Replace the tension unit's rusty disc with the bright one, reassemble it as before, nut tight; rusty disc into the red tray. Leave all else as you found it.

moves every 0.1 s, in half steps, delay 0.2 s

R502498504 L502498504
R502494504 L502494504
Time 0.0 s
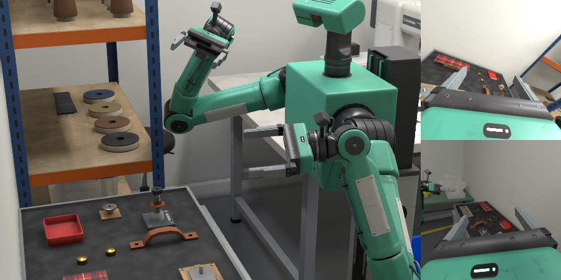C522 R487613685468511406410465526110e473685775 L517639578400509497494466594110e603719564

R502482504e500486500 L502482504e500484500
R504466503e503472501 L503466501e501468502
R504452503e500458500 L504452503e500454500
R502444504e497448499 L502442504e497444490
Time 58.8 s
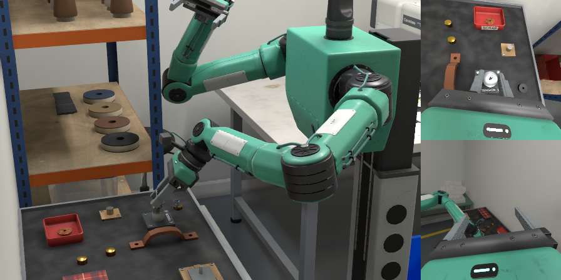C522 R487587685468512406410465526110e473659775 L462693627435576492489500599032e548638554

hold
L504498503500500500514
hold
hold
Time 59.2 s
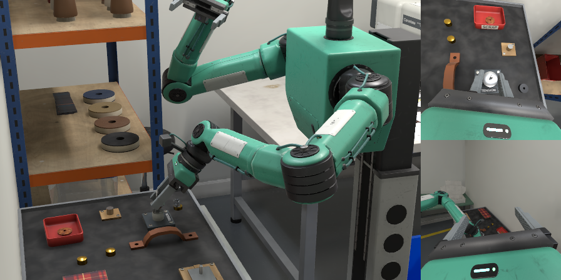C522 R487587685468512406410465526110e473659775 L462693627435575492489500599032e548639554

hold
L503490501e496490502
L503468501e499478498
L504446503500502500500
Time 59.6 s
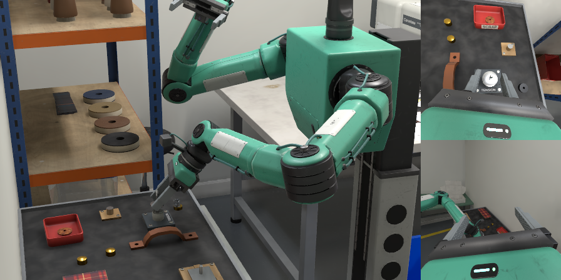C522 R487587685468512406410465526110e473659775 L463693627435576492489500599046e548639554

L508430511500504500500
L516438526499510503496
L529476546499520507500
L537516562499528512497
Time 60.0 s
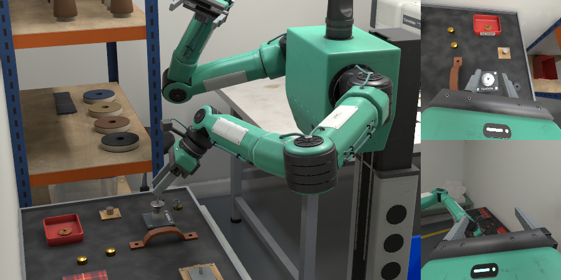C522 R487587685468512406410465526110e473659775 L463682629435575494491500600046e549634554

L543536568499532512500e499526503
L541544564501530511500e499528503
L532548551502524508500
L522546533503516505500
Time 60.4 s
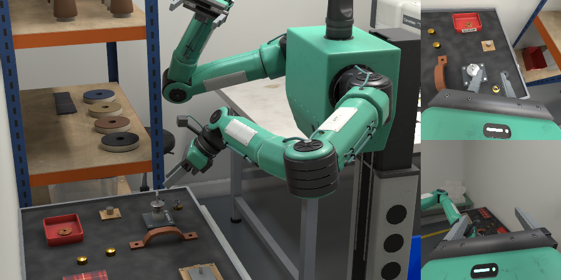C522 R487587685468512406410465526110e473659775 L471685641429570507511501599039e549636554

L512534518
L506522506
L501510502
L501504502
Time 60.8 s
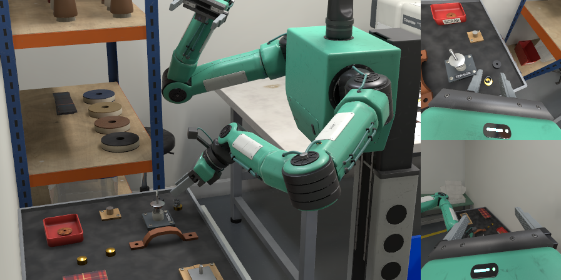C522 R487587685468512406410465526110e473659775 L475694647428568515521500598039e549643554

hold
L503498501498500501500
hold
hold
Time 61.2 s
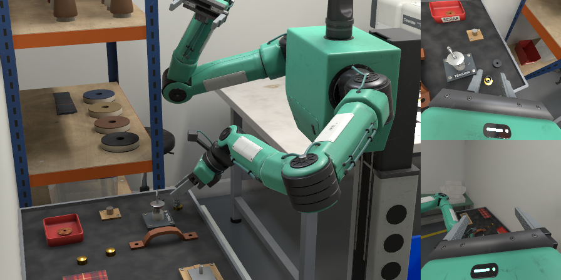C522 R487587685468512406410465526110e473659775 L475695647428568515520500598039e549644554

L498514501500500500495
L496530500
L498530501
L501520502e496504502
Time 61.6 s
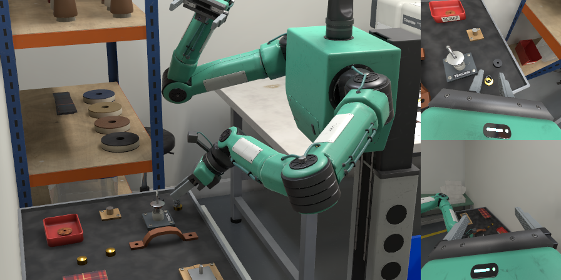C522 R487587686468512406410465526110e473659775 L475698647428568515521500598034e549644554

L501510502e496500502
hold
hold
L503498501500500500480
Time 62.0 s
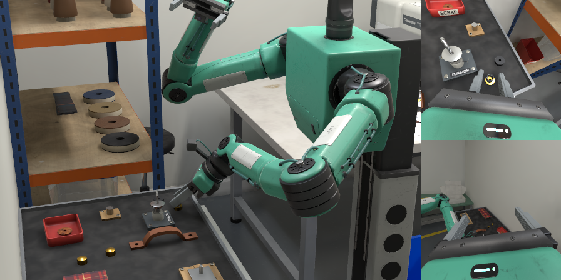C522 R487587685468512406410465526110e473659775 L474702647428568515521500598034e549647555

hold
hold
L502498504500500500497
hold
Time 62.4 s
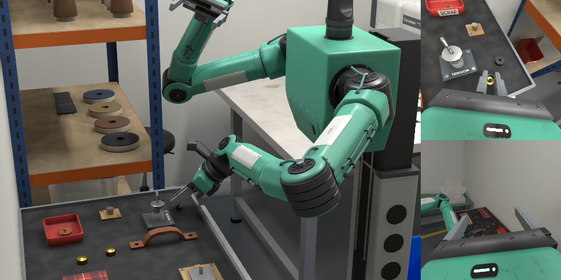C522 R487587685468512406410465526110e473659775 L474702647428568515521500598015e549647555

hold
L503498501500500500496
L503498501500500500508
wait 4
L503498501
L506498499
hold
L503498501500500500522
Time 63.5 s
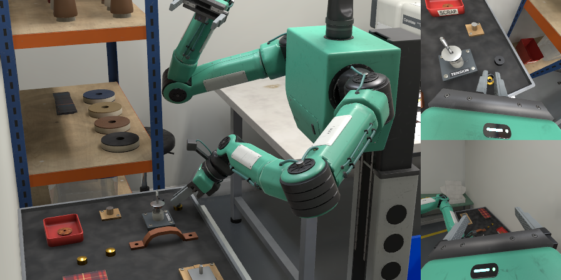C522 R487587685468512406410465526110e473659775 L474702647428568515521500598015e549647555

hold
hold
hold
hold
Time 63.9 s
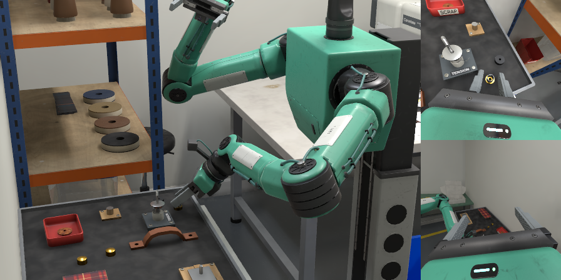C522 R487587685468512406410465526110e473659775 L475702647428568515521500598037e550647555

hold
L504504503
L504510503
L502512504
L501510502
L501506502
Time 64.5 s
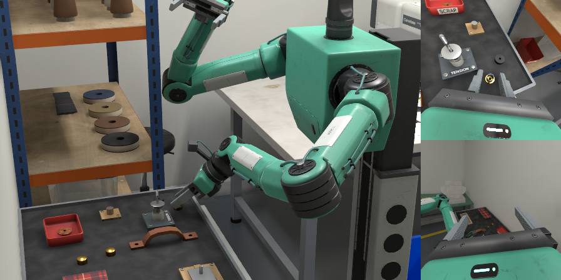C522 R487587685468512406410465526110e473659775 L475703647428568515521500598037e550647555

hold
hold
L503498501500500500475
hold
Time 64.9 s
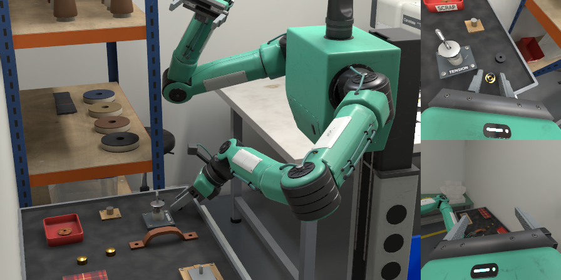C522 R487587685468512406410465526110e473659775 L475705647428568515521500598037e549649555

hold
hold
hold
hold
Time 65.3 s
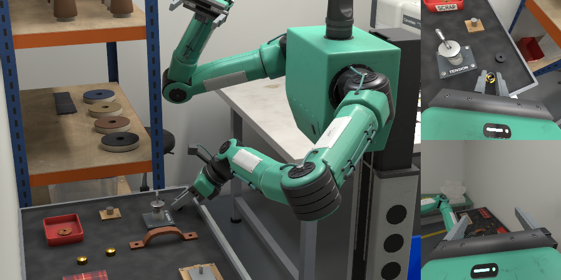C522 R487587685468512406410465526110e473659775 L475705647428568515521500598020e550649555

L500474500500498500500
L496450493500496500500e496470497
L487432475498488501500e500458491
L477426458498480501500e502456492
L471422445500474500500e505458493
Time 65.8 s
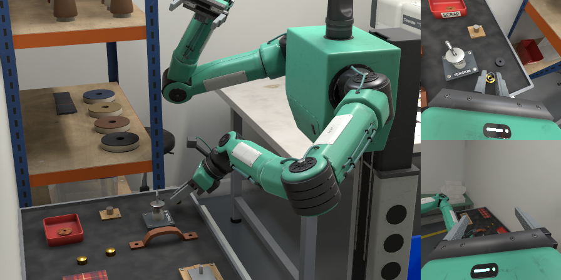C522 R487587685468512406410465526110e473659775 L474698646428568513518500598020e549646555

L469422442500472500500e505458493
L470428444500474500500
L472440452500476500500
L481474465498482501500
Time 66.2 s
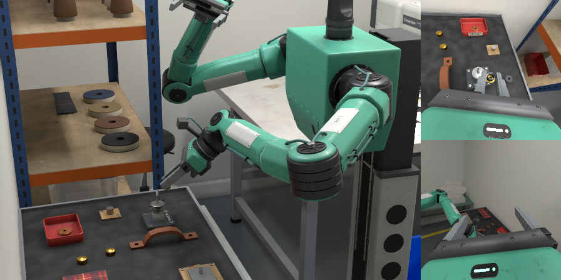C522 R487587685468512406410465526110e473659775 L467682634427568500500500600020e551637553

L490508481498490501500
L496520493
L500516500500498500500
L501508502
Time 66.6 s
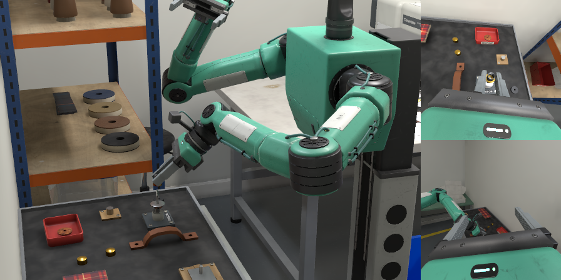C522 R487587685468512406410465526110e473659775 L463679627427568492489500599020e551634553

hold
L504500503
hold
hold
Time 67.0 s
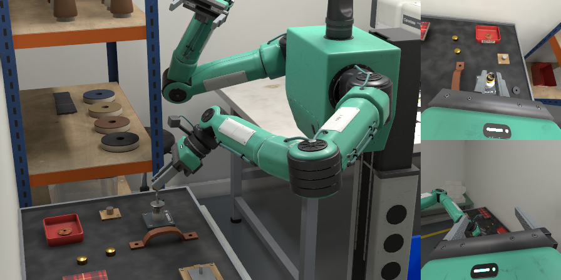C522 R487587685468512406410465526110e473659775 L463681627427568491488500599020e551635553

hold
L501498502
L501500502
L501504502
L501506502
L503506501
L503508501
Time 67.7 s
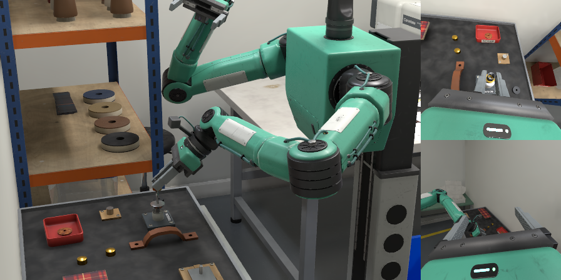C522 R487587685468512406410465526110e473659775 L463681627427568491488500599020e551636553

L503508501
L501508502
L502506504500500504500
L504504503499500512500
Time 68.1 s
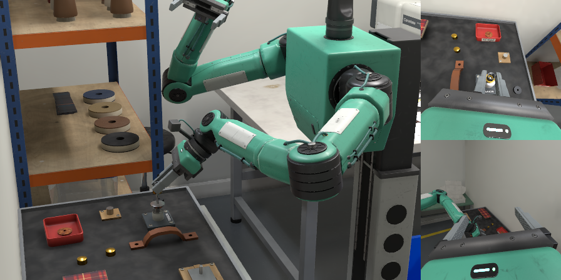C522 R487587685468512406410465526110e473659775 L463683627427568491488500599020e551637553

L505504502499500514500e507508496
L504508500
L503510501
L502510504500500496500
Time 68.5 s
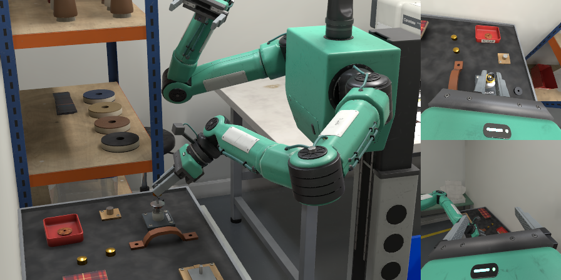C522 R487587685468512406410465526110e473659775 L463685627423563491488500599020e552639552

L502510504501500493500
L501508502500500491500
L501510502501500493500
L501508502502500495500
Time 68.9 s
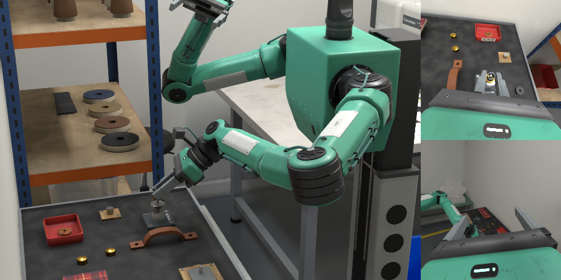C522 R487587685468512406410465526110e473659775 L463687627424564491488500599020e551639553

L503510501
L503508501499500498500
L501508502
hold
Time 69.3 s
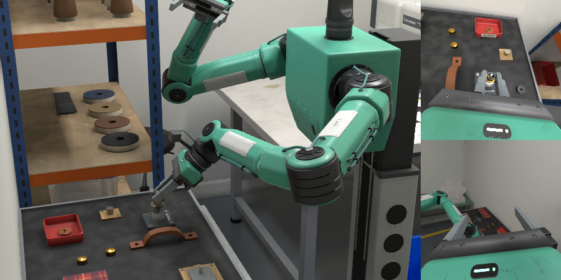C522 R487587685468512406410465526110e473659775 L463690627427568492488500599020e551640553

hold
L503500501
hold
L503500501500500500514
hold
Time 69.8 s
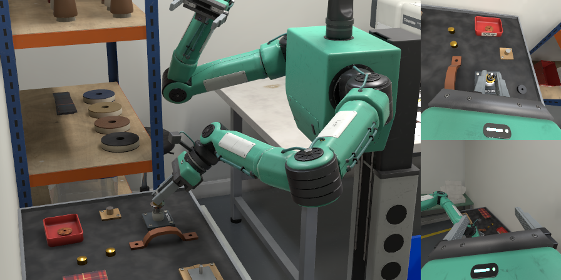C522 R487587686468512406410465526110e473659775 L463691627427568491488500599020e550640553

hold
hold
L501484502
L501462502
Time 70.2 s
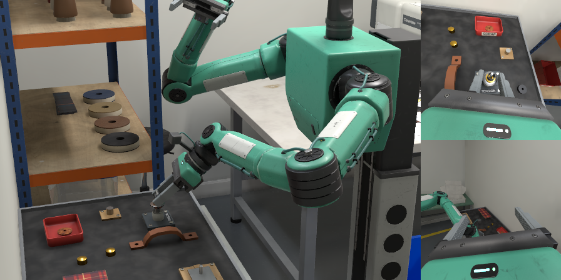C522 R487587685468512406410465526110e473659775 L463691627427568491488500599034e551640553

L503440505507494496500
L503428514518484491500e481462508
L502444526534466482500
L501478540549446474500
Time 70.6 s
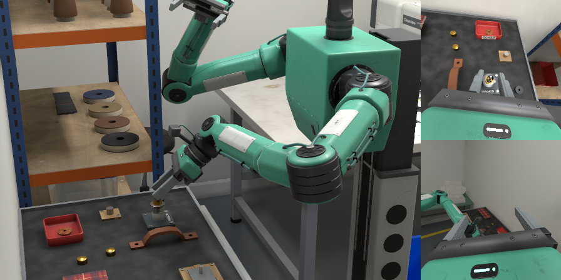C522 R487587685468512406410465526110e473659775 L463684627428569491487498599034e551638553

L500512547555432466503
L499530550554424465500e432522547
L501536549548420463500
L504536550544416463500
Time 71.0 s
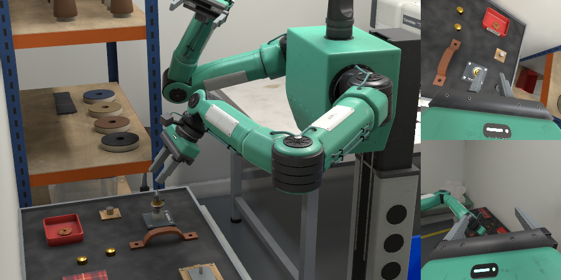C522 R487587686468512406410465526110e473659775 L463679634444583493451474583038e541636559

L504534550535414463503
L503534548528412463500
L504532546521416464500
L503530539514426467500e460522548
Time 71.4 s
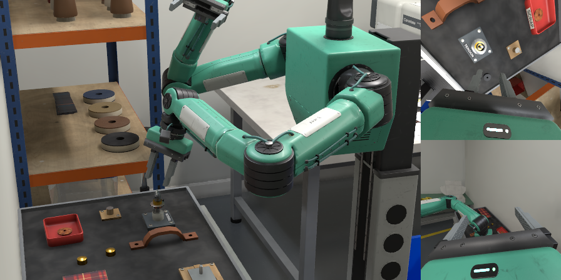C522 R487587685468512406410465526110e473659775 L463687645472596496408475529040e528642569

L503528530507444476500
L502524517504468486500
L504518507502486495500
L503508501501494497500
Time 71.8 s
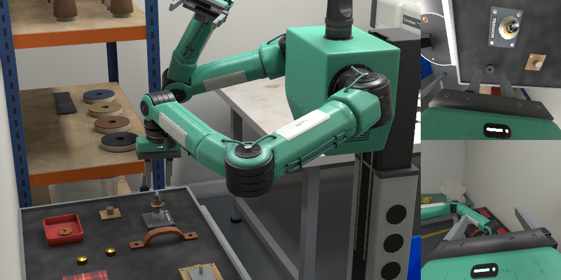C522 R487587686468512406410465526110e473659775 L463694653497600499403497475040e520648579

L503502501
hold
hold
hold
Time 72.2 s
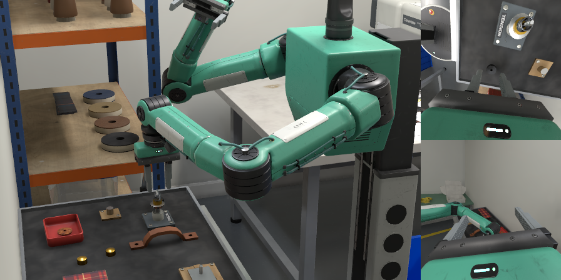C522 R487587686468512406410465526110e473659775 L463697654501600500405501468040e519649581

hold
hold
L502498499
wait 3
L502516499
L502532499
L502536499
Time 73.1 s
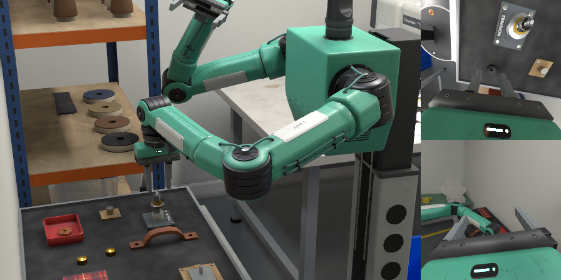C522 R487587686468512406410465526110e473659775 L463697654500600500405500468040e519649580

L502528499
L501522502
L501514502
L503506501
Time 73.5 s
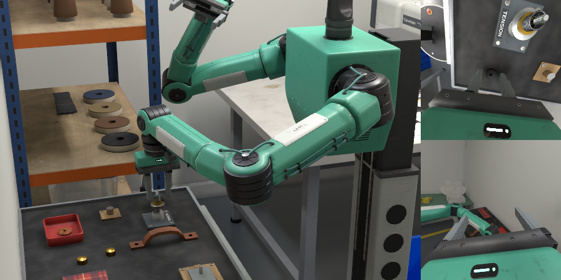C522 R487587686468512406410465526110e473659775 L463704654501600500405500468040e520653581

hold
hold
L503498501500500500473
hold
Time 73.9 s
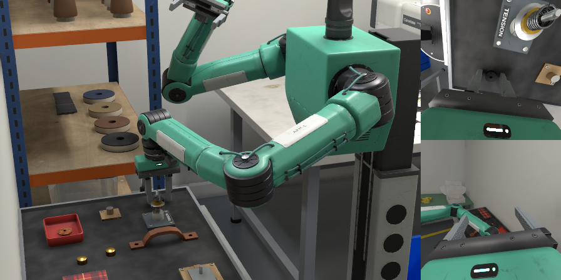C522 R487587686468511406410465526110e473659775 L463706654500600500405500468040e520654581

hold
hold
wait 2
L502474495
L503448485500498500500
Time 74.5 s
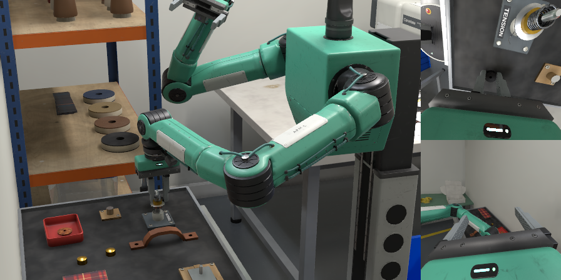C522 R487587686468512406410465526110e473659775 L463706654501600500405500468024e520654581

L505430463500496500500
L507426442500494500500
L507424428500492500500
L507428424500490500500
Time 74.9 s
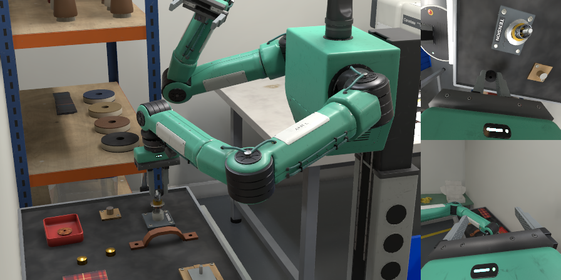C522 R487587686468511406410465526110e473659775 L464697650500600500406500467024e522650578

L506432426498492501500
L508442434498494501500
L506470452500494500500
L505504470
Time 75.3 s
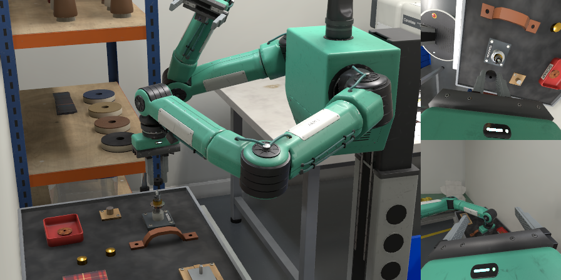C522 R487587685468512406410465526110e473659775 L464682634500600500408500461024e529642569

L501520486
L501518497
L501510502
hold
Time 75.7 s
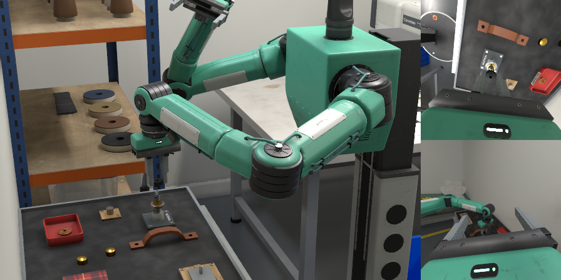C522 R487587685468512406410465526110e473659775 L465680626500600500409500458024e533641565

L504500503
hold
hold
hold
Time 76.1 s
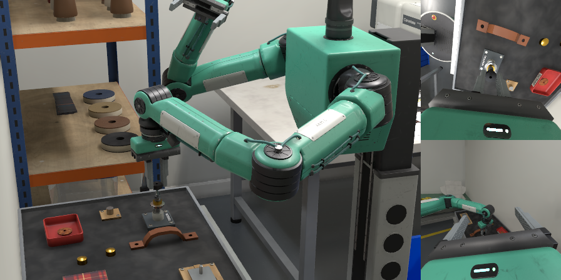C522 R487587686468512406410465526110e473659775 L465682627500600500409500459024e533642565

hold
hold
hold
L502498504
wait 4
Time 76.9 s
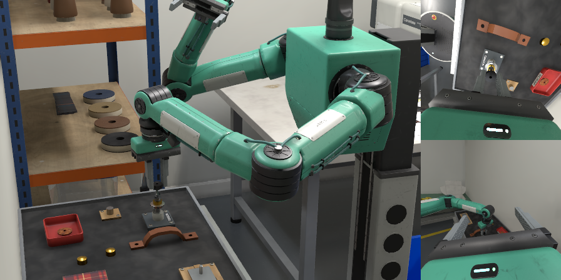C522 R487587686468512406410465526110e473659775 L465682627500600500409500459024e533642565

L503500501
L501504502
L501508502
L501508502
L503510501
L503514501
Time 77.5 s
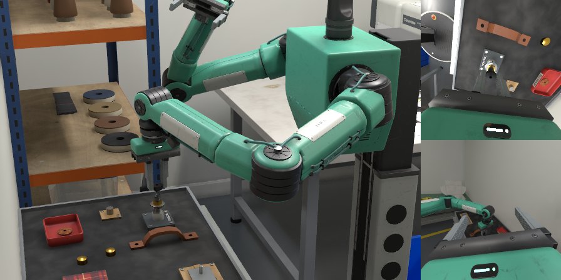C522 R487587686468512406410465526110e473659775 L465683627500600500409500459024e533643565

L501498502
hold
hold
L504498500
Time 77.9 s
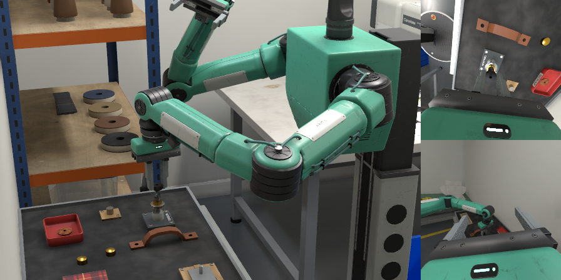C522 R487587686468512406410465526110e473659775 L465683627500600500409500459024e533643565

hold
hold
hold
hold
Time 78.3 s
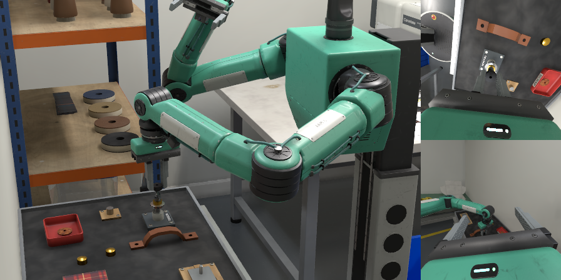C522 R487587686468512406410465526110e473659775 L465683627500600500409500459024e533643565

L503496501
L503498501
L503502501
L501506502
L501506502
L501508502
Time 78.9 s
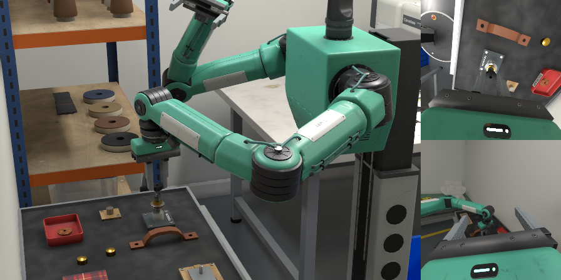C522 R487587686468512406410465526110e473659775 L465683627500600500409500459024e533643565

L503506501
hold
hold
hold
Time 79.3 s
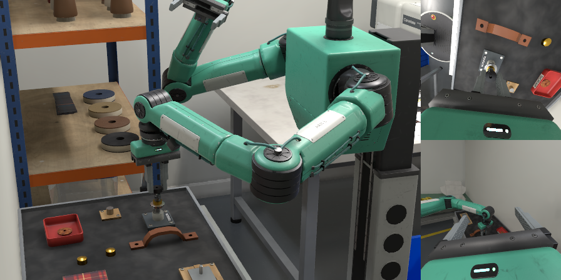C522 R487587685468512406410465526110e473659775 L465684627500600500409500459024e533643565

L502502504500520500500
L502502504500546500500
L502502504500576500500
L502502504500600500500
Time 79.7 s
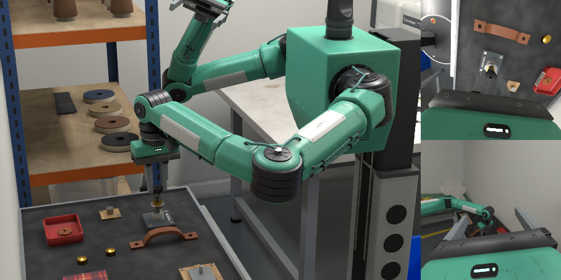C522 R487587685468512406410465526110e473659775 L465684627500600500405500468024e533643565

L504502503500612500500
L505502504501616502500
L505502504501616502500
L505502504501616502500e498494501
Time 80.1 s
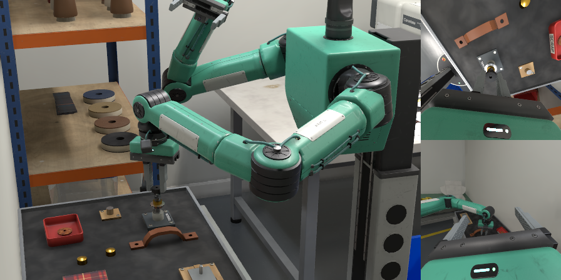C522 R486587686468512406410465526110e473659775 L464684627501600500407501538024e533643565

L506502503501616502500
L506502503501616502500
L508502502500614500500
L508502502500616500500
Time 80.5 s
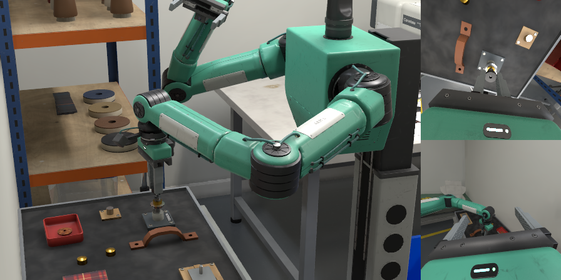C522 R487587686468512406410465526110e473659775 L464684627500600500466500594024e533641565

L507502501500616500500
L507502501500614500500e498494501
L507502501500614500500
L508502498500616500500
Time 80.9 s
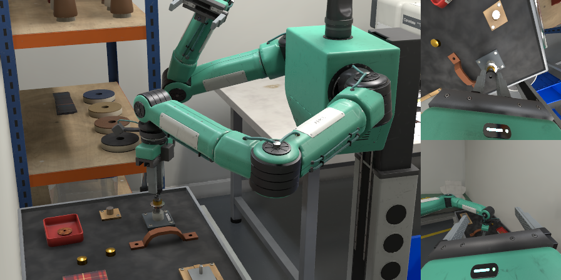C522 R487587686468511406410465526110e473659775 L464684627499600500547501589024e533640565

L508502498499616498500
L508502498499614498500
L505502497500614500500
L505502497500616500500
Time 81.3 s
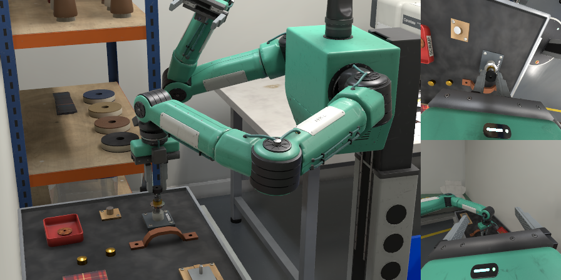C522 R487587686468511406410465526110e473659775 L464685628500600500597500525024e533639565

L505502497500616500500e496492502
L504502495500616500500
L503502496500614500500
L503502496499614503500
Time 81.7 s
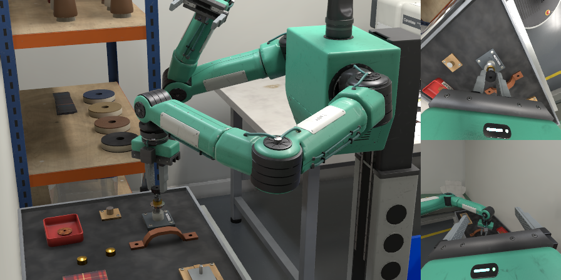C522 R487587686468511406410465526110e473659775 L465685628500600501584500445024e533638565

L503502496499614503500
L501502497500612500500
L502502499500590500500
L502502499501564502517
